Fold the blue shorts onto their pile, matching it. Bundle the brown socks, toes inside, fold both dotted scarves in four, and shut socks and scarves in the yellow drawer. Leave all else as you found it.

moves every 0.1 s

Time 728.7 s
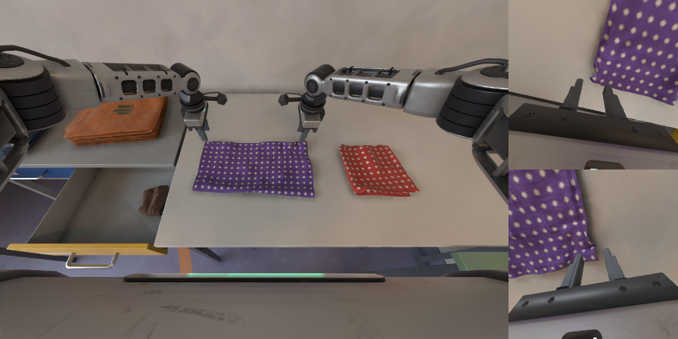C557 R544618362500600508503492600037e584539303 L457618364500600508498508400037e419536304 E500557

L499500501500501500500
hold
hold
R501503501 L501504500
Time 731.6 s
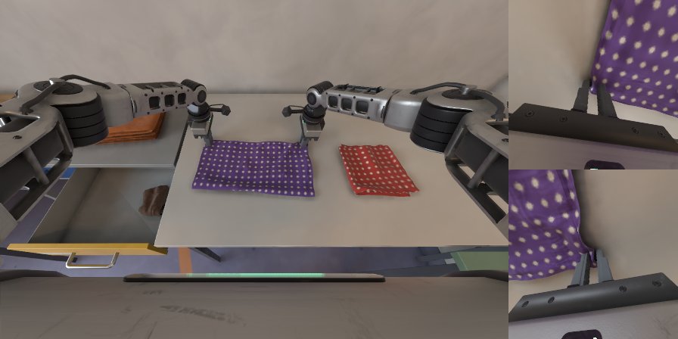C557 R548630363500600502501498600014e579547303 L458630366500600503497503400016e429546305 E500557

hold
hold
hold
hold
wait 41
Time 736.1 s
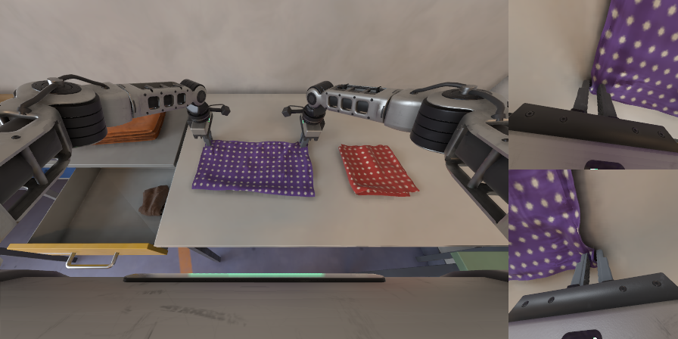C557 R548630363500600502501498600014e579547303 L457630366500600503497503400016e428546305 E500557

R501501500501500500496 L500502500500500500494
hold
R501502500500500500500
hold
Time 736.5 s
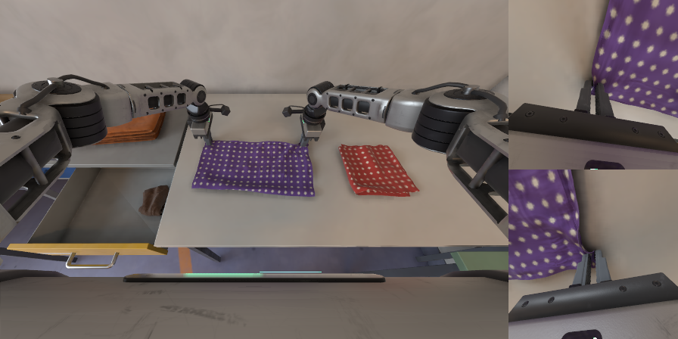C557 R549630363500600503501497600010e580547303 L457630366500600503497503400009e428546305 E500557

R500502500500500500497 L500501501500500500497
R500502500500500500497
L500501500500500500505
hold
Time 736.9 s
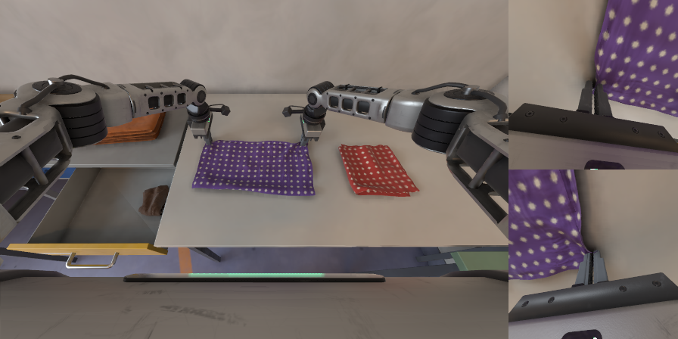C557 R549630363500600503501497600005e580547303 L457630366500600503497503400006e428546305 E500557

L500501500500500500497
R500501500500500500495
Re499497502
hold
